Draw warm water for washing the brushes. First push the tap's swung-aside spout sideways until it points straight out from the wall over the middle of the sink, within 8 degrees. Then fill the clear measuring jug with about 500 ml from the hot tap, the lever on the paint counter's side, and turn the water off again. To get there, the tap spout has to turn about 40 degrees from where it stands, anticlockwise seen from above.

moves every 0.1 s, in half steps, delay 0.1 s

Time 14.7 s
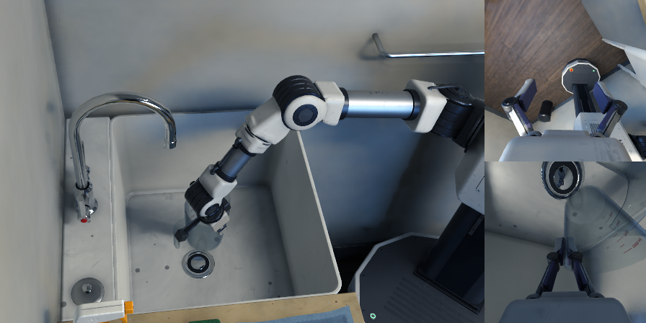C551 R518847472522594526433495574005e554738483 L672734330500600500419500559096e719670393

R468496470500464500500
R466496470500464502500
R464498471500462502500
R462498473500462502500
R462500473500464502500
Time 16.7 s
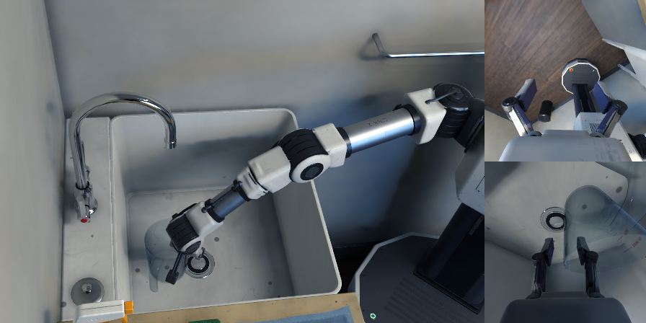C551 R499852457505594534404495528042e558758466 L672734330500600500419500559096e719670393

R496416498494504506500
R487402491491510513500
R481416483485514519500
R474434480482516525500
R470448478480518528500
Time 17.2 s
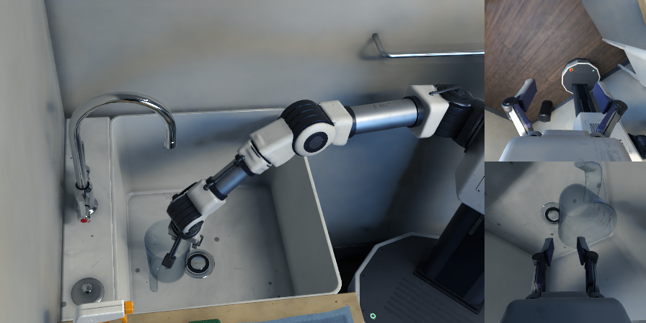C551 R496833455499596528406489534042e557739471 L672734330500600500419500559096e719670393

R468448478480518528500
R470448478480518528500
R470448478480518528500
R470448476478518528500
R468448476478520530500
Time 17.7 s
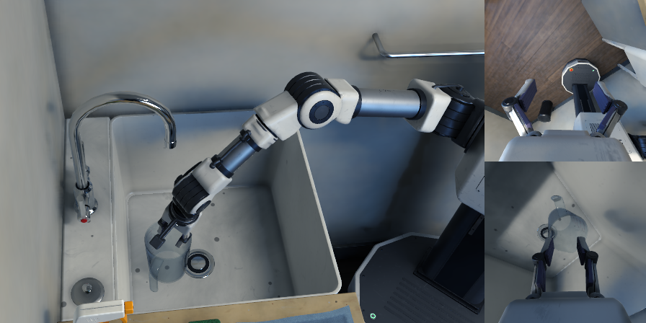C551 R488821450478597512418475551042e558726477 L672734330500600500419500559096e719670393

R470448478480518529500
R471448480480518528500
R471446480478518528500
R469446480478518528500
R469448484480518529500
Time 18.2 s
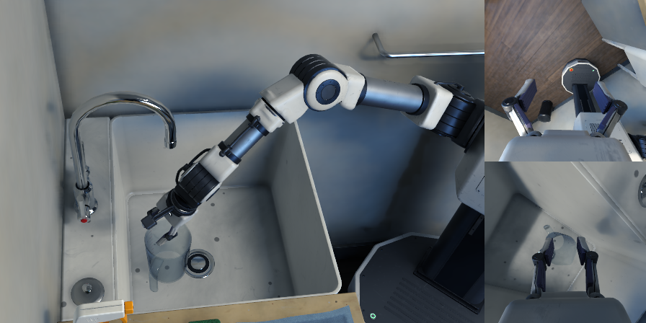C551 R479808444455589500435468569042e560718482 L672734330500600500419500559096e719670393

R469448488480518529500
R469446492478518530500
R468446494478520528500
R468444494478520528500
R467446492480518529500
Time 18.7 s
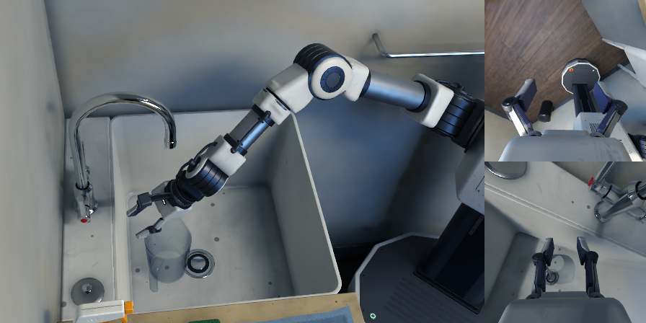C551 R470795440434575494456469584042e561714485 L672734330500600500419500559096e719670393

R467446492480518529500
R470446494480518529500
R470446494478520530500
R468446494478520530500
R468446494478518530500
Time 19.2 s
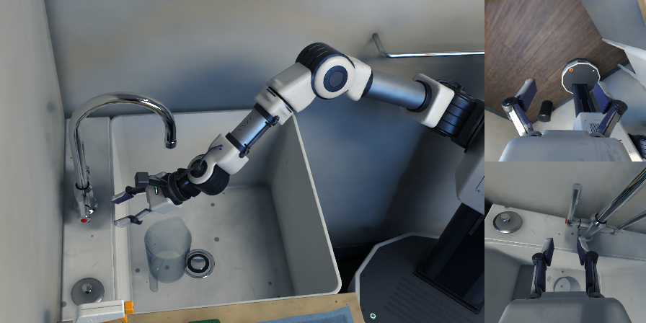C551 R461781439417555494478477595042e562712483 L672734330500600500419500559096e719670393

R470446494480518528500
R476456496484516523500
R484468497487512517500
R494482498493506511500
hold
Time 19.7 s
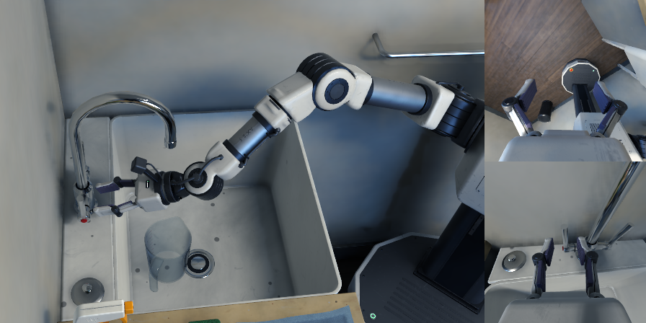C551 R453770437407536500496490599042e562715478 L672734330500600500419500559096e719670393

R504496502
hold
R498498502
R470510504
R440524506
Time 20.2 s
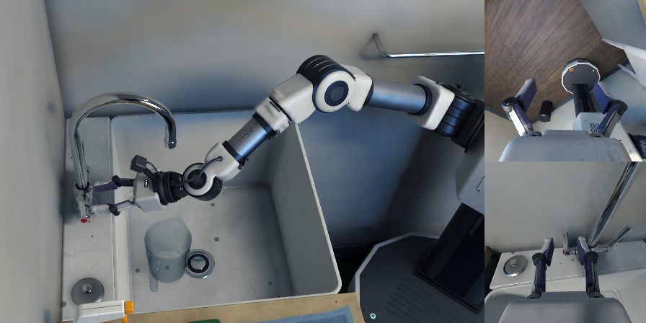C551 R452769437406534500497491600042e562715477 L672734330500600500419500559096e719670393

R432528505
R446520502
R474506500
R496496500
hold
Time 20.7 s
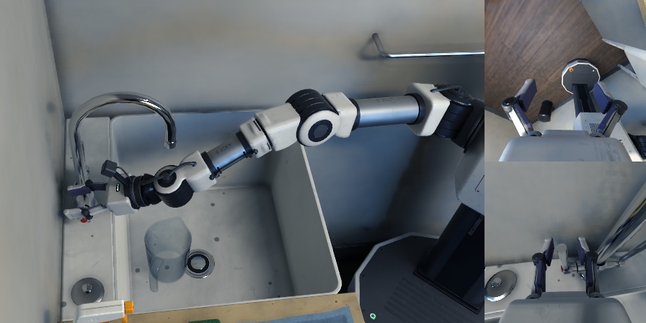C551 R438775438406534500497491600042e558733471 L672734330500600500419500559096e719670393

hold
R504500502
hold
R504498502500500500460
R506494502500500500460
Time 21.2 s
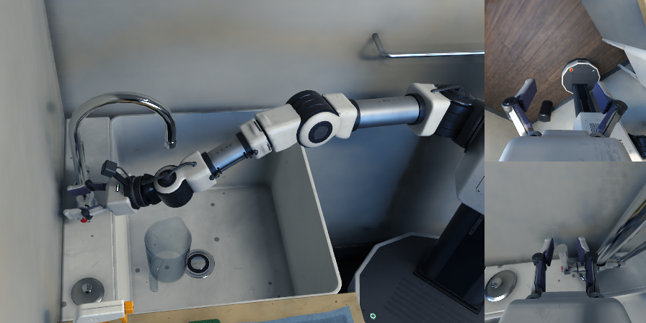C551 R438775437406534500497491600042e558734470 L672734330500600500419500559096e719670393

R508496501500500500460
hold
R507496508
hold
hold
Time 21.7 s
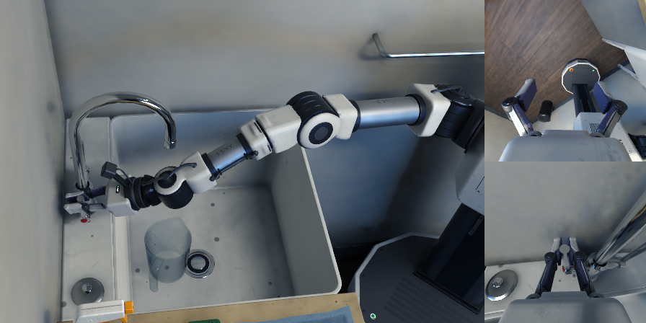C551 R438775437406534500497490599012e558734470 L672734330500600500419500559096e719670393

hold
R517498511495502510500
R527498512493502519500
R539502515490502525500
R545508517486502529500
R547514517486502533500
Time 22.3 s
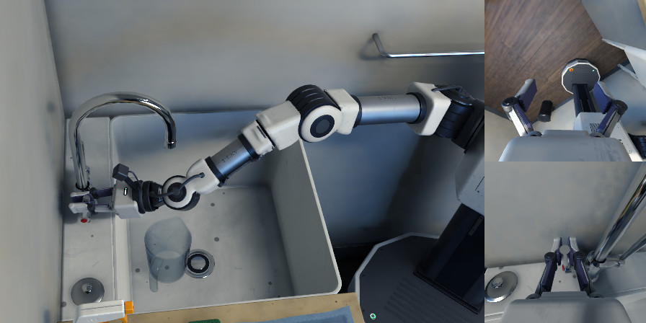C551 R442775437402522500499492600012e559730472 L672734330500600500419500559096e719670394

R543520515486502535500
R539526513486500533500
R533528512488498533500
R525526510490498529500
R521524511491498521500
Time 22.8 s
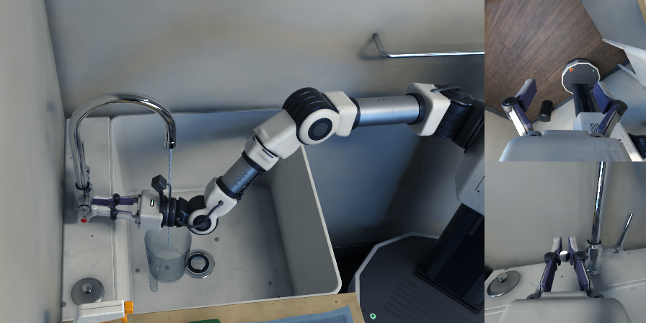C551 R451780439401490499499503600012e558734471 L672734330500600500419500559096e719670393

R513518509495500512500
R509508507496500504500
hold
hold
hold
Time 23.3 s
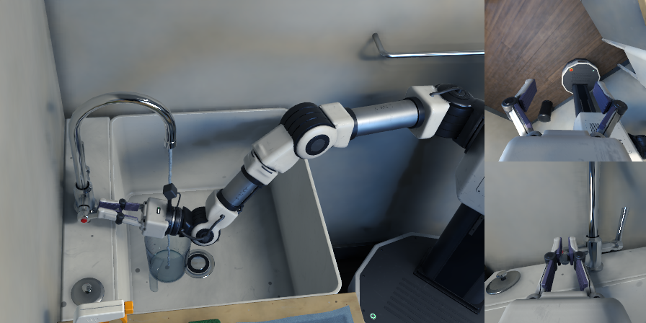C551 R454783439402478500498507600012e558741469 L672734330500600500419500559096e719670393

hold
hold
hold
hold
hold
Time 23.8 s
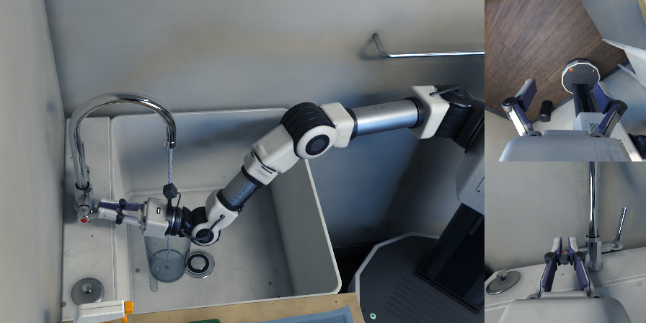C551 R454783439402478500498507600012e558741469 L672734330500600500419500559096e719670393

hold
hold
hold
hold
hold
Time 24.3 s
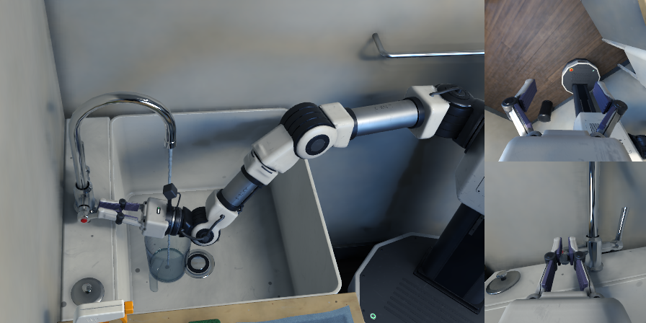C551 R454783439402478500498507600012e558741469 L672734330500600500419500559096e719670393

hold
hold
hold
hold
hold
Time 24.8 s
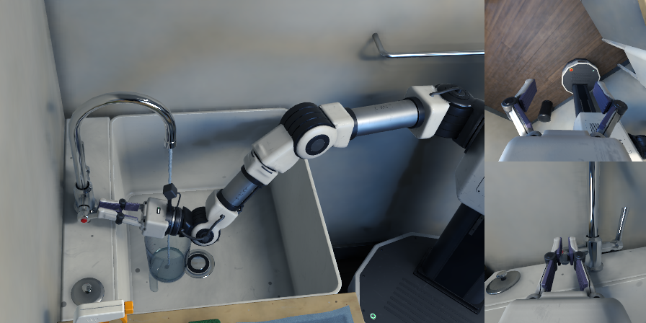C551 R454783439402478500498507600012e558741469 L672734330500600500419500559096e719670393

hold
hold
hold
hold
hold
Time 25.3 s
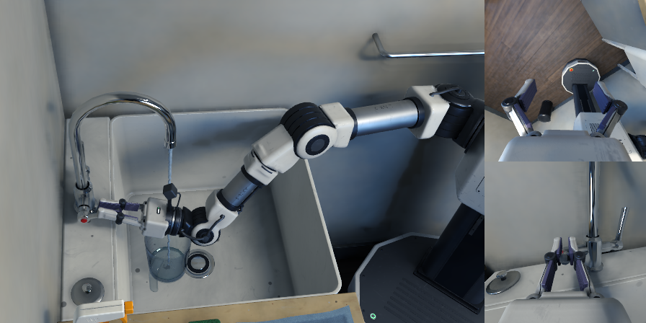C551 R454783439402478500498507600012e558741468 L672734330500600500419500559096e719670393

hold
hold
hold
hold
hold
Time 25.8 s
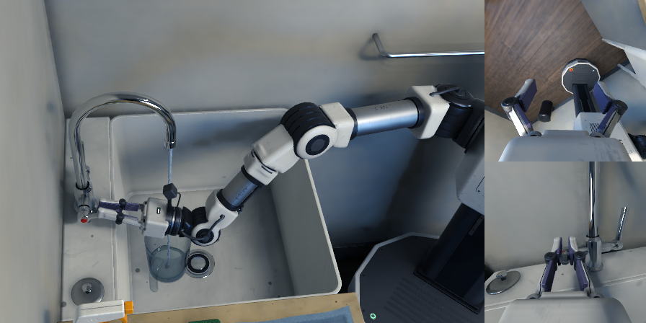C551 R454783439402478500498507600012e558741468 L672734330500600500419500559096e719670393

hold
hold
hold
hold
hold
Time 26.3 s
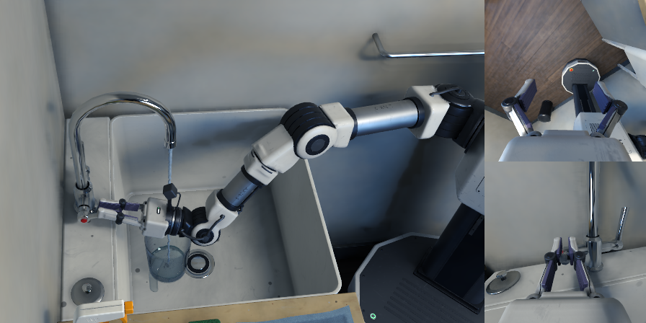C551 R454783439402478500498507600012e558741468 L672734330500600500419500559096e719670393

hold
hold
hold
hold
hold
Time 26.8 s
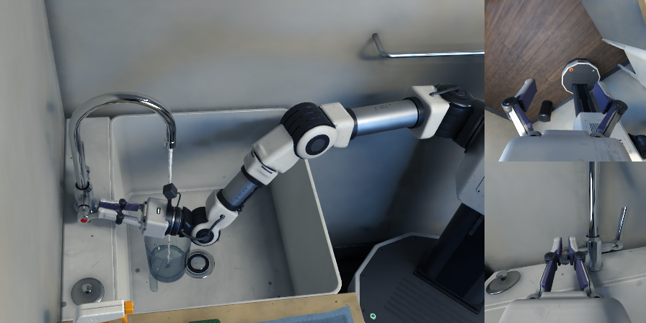C551 R454783439402478500498507600012e558741468 L672734330500600500419500559096e719670393

hold
hold
hold
hold
hold
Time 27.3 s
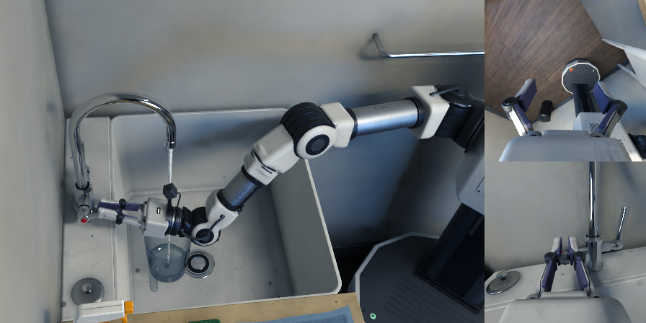C551 R454783439402478500498507600012e558741468 L672734330500600500419500559096e719670393

hold
hold
hold
hold
hold
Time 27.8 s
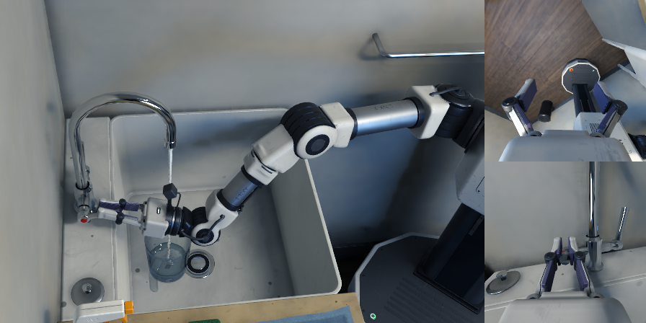C551 R454783439402478500498507600012e558741468 L672734330500600500419500559096e719670393

hold
hold
hold
hold
hold
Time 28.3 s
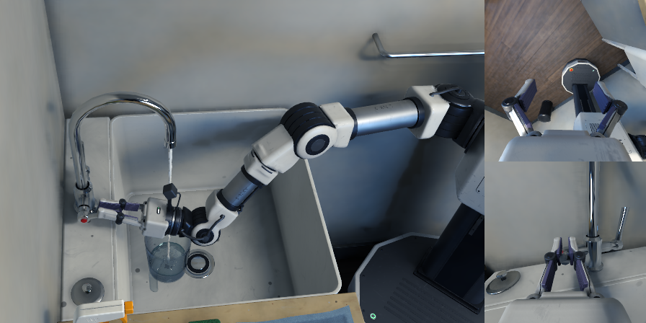C551 R454783439402478500498507600012e558741468 L672734330500600500419500559096e719670393

hold
hold
hold
hold
hold
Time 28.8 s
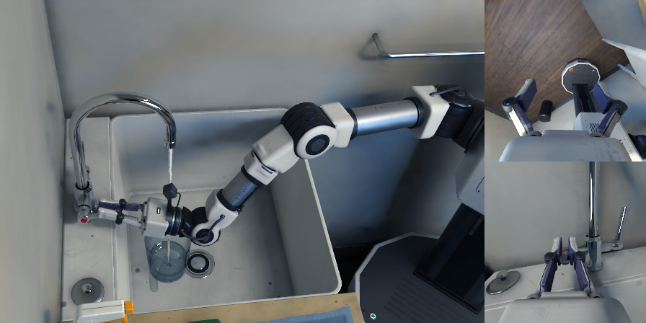C551 R454783439402478500498507600012e558741468 L672734330500600500419500559096e719670393

hold
hold
hold
hold
hold
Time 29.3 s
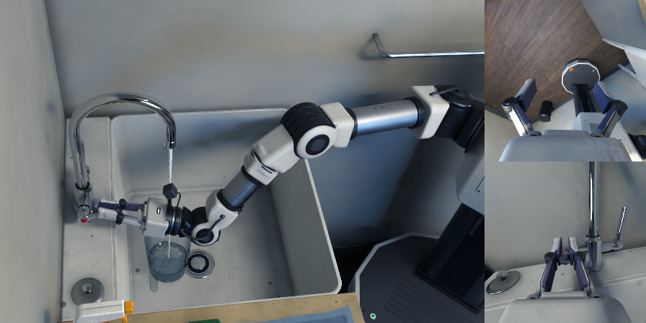C551 R454783439402478500498507600012e558741468 L672734330500600500419500559096e719670393

hold
hold
hold
hold
hold
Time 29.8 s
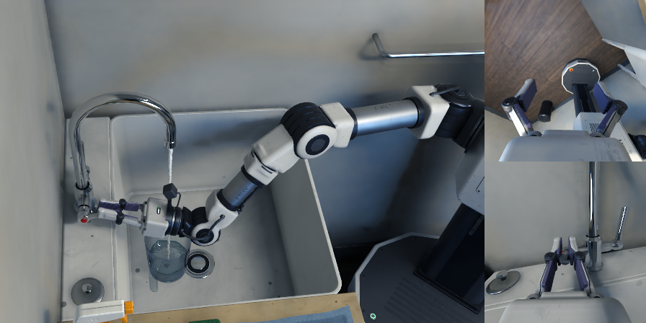C551 R454783439402478500498507600012e558741468 L672734330500600500419500559096e719670393

hold
hold
hold
hold
hold
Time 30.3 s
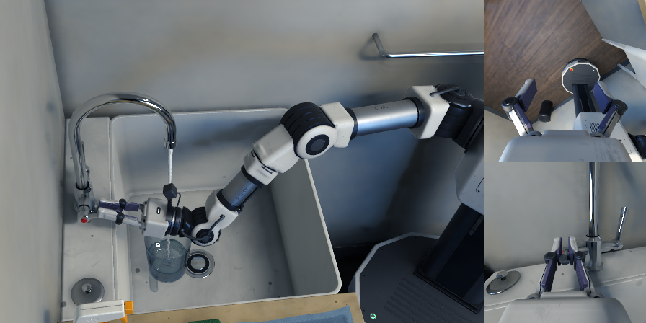C551 R454783439402478500498507600012e558741468 L672734330500600500419500559096e719670393

hold
hold
hold
R502500506500498496500
R498494506503500488500
